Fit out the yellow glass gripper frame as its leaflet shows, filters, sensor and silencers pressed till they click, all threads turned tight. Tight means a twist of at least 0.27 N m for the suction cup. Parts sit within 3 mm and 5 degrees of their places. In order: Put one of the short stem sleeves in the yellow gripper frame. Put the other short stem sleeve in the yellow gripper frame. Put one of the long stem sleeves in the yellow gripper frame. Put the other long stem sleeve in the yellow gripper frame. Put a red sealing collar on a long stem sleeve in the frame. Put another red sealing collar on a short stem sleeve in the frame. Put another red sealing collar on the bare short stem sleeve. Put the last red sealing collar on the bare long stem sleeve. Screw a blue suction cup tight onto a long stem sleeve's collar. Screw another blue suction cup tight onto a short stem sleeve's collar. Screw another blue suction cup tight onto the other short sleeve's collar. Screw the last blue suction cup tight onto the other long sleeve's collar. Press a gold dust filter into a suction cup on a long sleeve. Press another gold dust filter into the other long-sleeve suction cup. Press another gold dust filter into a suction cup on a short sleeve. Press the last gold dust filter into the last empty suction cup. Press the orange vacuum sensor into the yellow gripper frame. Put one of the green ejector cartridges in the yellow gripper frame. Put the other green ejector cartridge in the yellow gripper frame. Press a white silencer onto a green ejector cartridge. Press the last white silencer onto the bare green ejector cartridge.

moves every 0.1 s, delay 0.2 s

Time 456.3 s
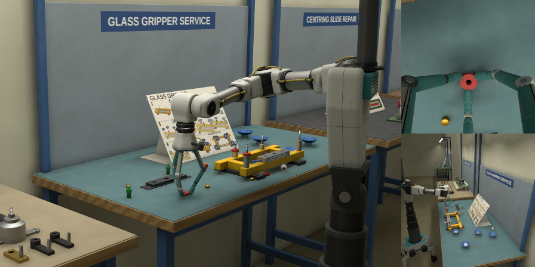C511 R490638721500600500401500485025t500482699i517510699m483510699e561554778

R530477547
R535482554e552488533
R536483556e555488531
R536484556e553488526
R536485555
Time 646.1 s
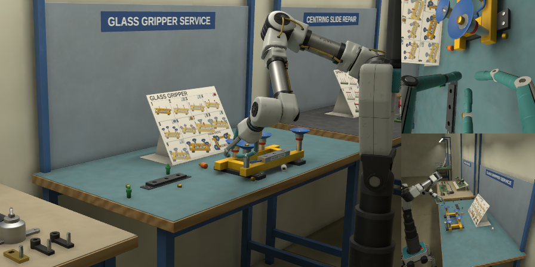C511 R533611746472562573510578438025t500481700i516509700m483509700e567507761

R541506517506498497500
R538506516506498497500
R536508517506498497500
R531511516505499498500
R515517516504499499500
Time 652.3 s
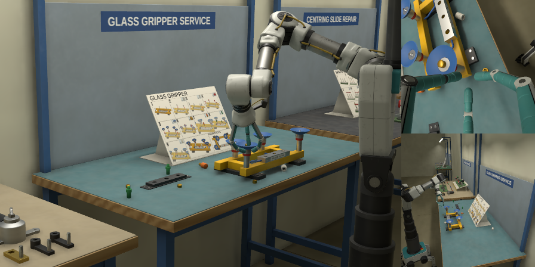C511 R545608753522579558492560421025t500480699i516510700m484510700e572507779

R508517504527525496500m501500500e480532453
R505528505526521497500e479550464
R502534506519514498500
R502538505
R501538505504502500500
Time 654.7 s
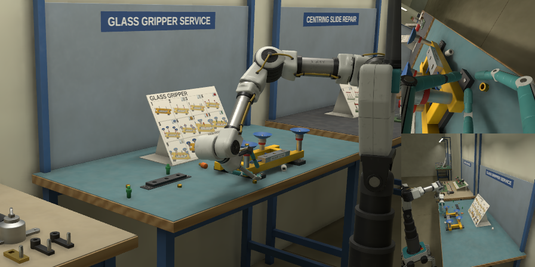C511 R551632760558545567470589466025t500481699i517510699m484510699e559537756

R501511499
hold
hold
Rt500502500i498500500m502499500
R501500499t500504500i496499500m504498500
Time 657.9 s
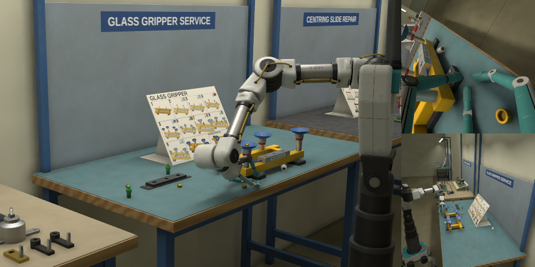C511 R551639760559545567470589466020t500481699i514507699m486507699e559545757

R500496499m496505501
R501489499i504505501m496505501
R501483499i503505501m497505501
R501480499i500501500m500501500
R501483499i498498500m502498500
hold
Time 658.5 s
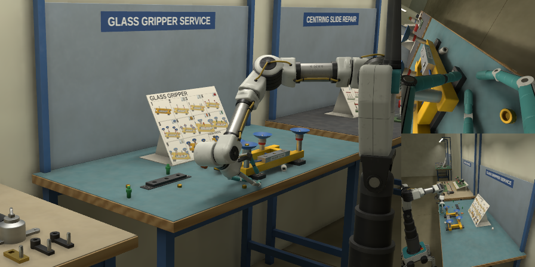C511 R551637760559545567470589466029t500481699i519512700m481512700e560543758

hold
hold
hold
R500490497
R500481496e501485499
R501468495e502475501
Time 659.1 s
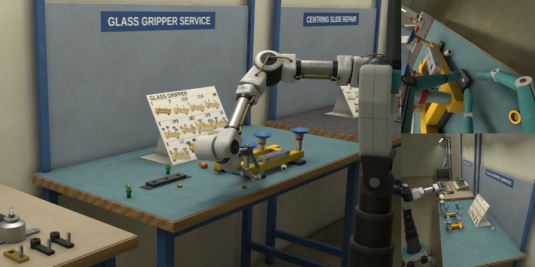C511 R551633760559545567470589466026t500480699i517510700m483510700e560540759

R502460493e502470500
R501451492
R501447491
R501448492e507464499
R502453493e507465494
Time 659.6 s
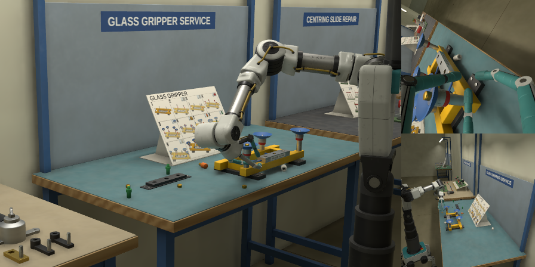C511 R551620758559546567470589466026t500480699i517510700m483510700e561529760

R501462494e507470492
R501472494e505478490
R501483496
hold
hold
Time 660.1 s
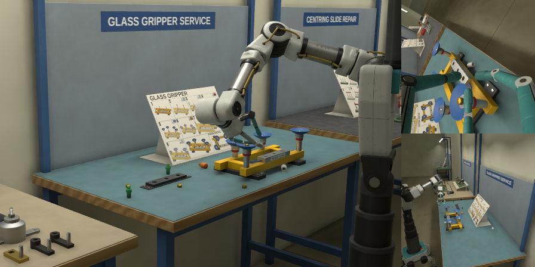C511 R551601755559546567470589466026t500480699i517510700m483510700e564514758

hold
hold
B501503500
B503511500
B507523500
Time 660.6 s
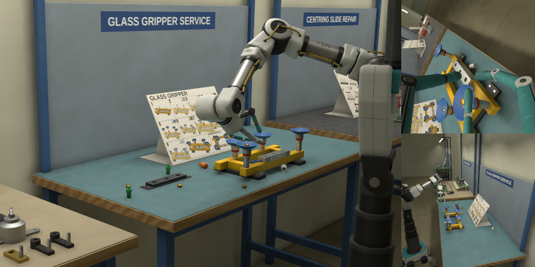C511 R551599755559545567470589466026t500480699i517510700m483510700e564513757

B510535500
B513545500
B516552500
B517556500
B518559499
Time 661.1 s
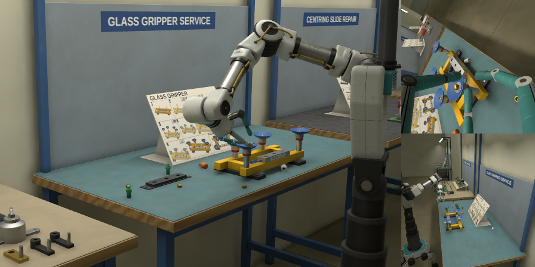C511 R540599741559545567470589466026t500480699i517510700m483510700e554514744

B518559499
B518557500
B516553501
B514547500
B511539500
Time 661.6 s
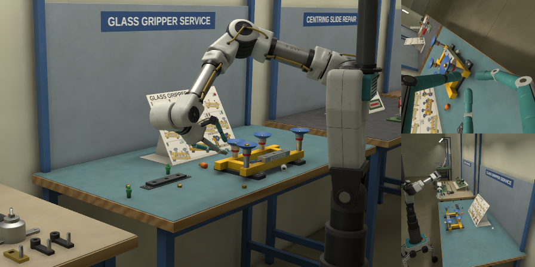C511 R517599715559545567470589466026t500480699i517510700m483510700e532513719

B509529500
B505517500
hold
hold
hold
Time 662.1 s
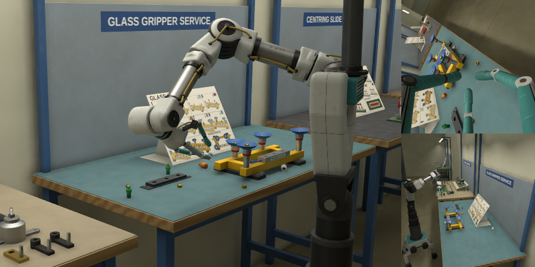C511 R506599701559545567470589467026t500480699i517510700m483510700e520512706

hold
hold
hold
hold
hold
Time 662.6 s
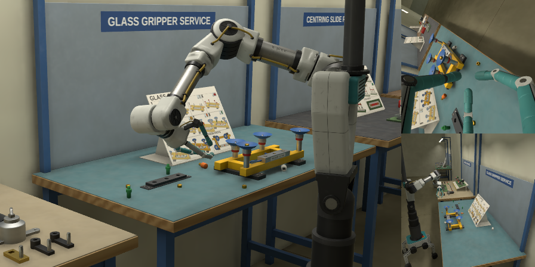C511 R507599703559545567470589466026t500480699i517510700m483510700e520513705

hold
hold
R506504506
R512510513
R520518524
R526524531
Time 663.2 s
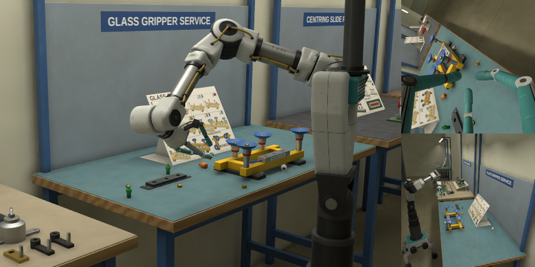C511 R507599703559545567470589466026t500480699i517510700m483510700e520513705

R531529537e504504529
R533531540
R535532541
R535533541
R535533541
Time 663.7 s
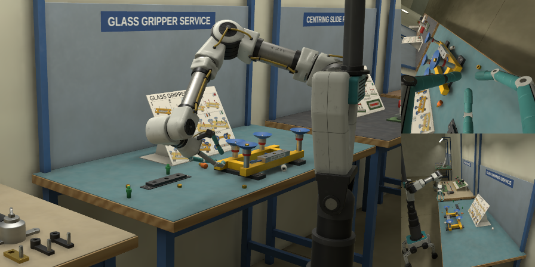C511 R518610717559545567470589466026t500480699i517510700m483510700e521514717

R534532541e507512530
R532530539e507510526
R530528535e507510524
R524522528e507511523
R518516521e507514523
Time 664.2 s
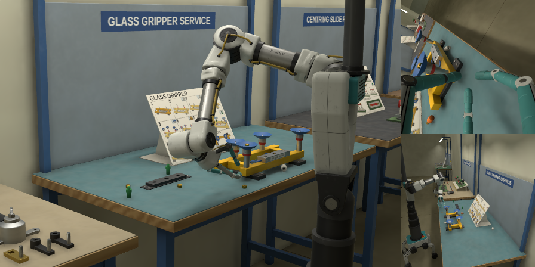C511 R533625735559545567470589466026t500480699i517510700m483510700e525518730

R511509511e506510518
R506504505
hold
hold
hold
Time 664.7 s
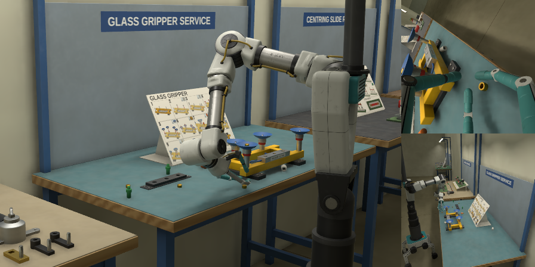C511 R541632744559545567470589466026t500480699i517510700m483510700e527523738

R500506498
R499513498500499500500
R499518498
R499517498e498520504
R500511498e500515506
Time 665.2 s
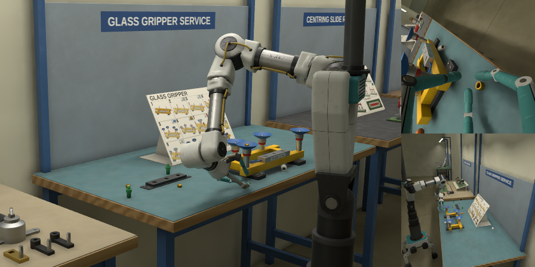C511 R540635744559545567470589466026t500480699i517510700m483510700e527525738

Re502510507
hold
Rm500501500
hold
hold
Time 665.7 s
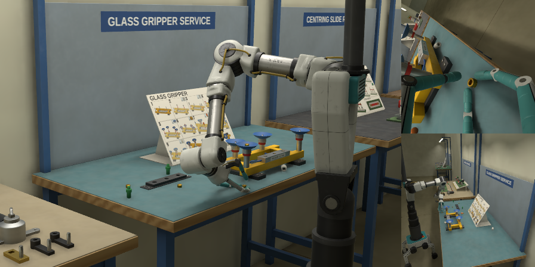C511 R540639744559545567470589466025t500480699i517509700m484509700e526530739

R501500500t500504500i495498500m504499500
hold
Rt500504500m504499500
Ri497499499m503499499
R501499499t500504499i493497498m507497498
Ri493497497
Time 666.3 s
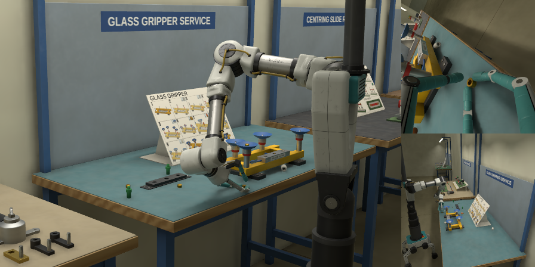C511 R540639744559545567470589466017t500485699i513507700m487507700e526530740

Rt500504499i492496498m507496498
R501499499t500498501i500502500m500501500
Rm500502501
Ri501503501m500503501
hold
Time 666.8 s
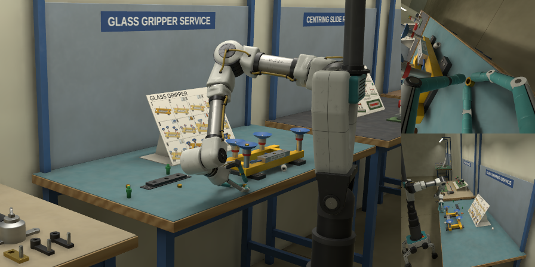C511 R540639744559545567470589466013t500487699i512506699m487505699e526531740

Rm501502500
Rt500501500i498501500m502501500
Rt500502499i495498498m505498498
Rt500505498i492496497m509496497
Ri492496497
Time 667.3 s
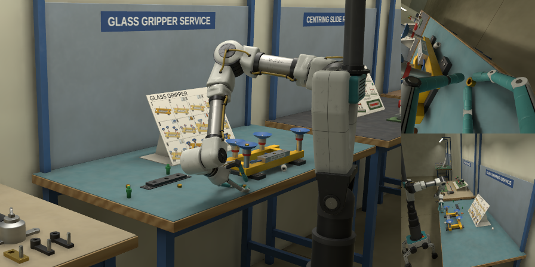C511 R540639744559545567470589466015t500486699i513507700m487507700e526530740

hold
R500497499t500501500
R500495499t500497502i505503502m495503502
R500493499i505503502
R501492499
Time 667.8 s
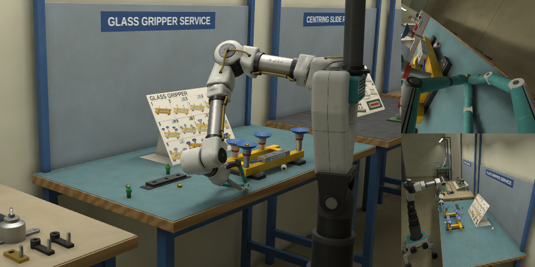C511 R540639744559545567470589466002t500491698i506503697m495503697e526530740

R501493498
hold
hold
R500499499
hold
